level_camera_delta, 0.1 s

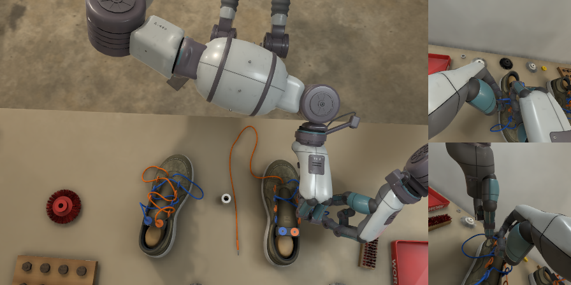R 191 889 86, -13 87 -48, -2 -49 -87, 0, tips 24 48 133, 29 64 136, 9 56 79. L 242 882 85, -68 69 25, -5 -38 92, 3, tips 21 -41 153, 24 -75 155, 9 -54 93. Base. Camera 1023, -1 96 27, 100 1 0

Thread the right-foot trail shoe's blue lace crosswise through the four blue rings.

R500500500t503509494i501492495m500500500 L491502500500501497501t500500500i500499500m500500500 B500500500
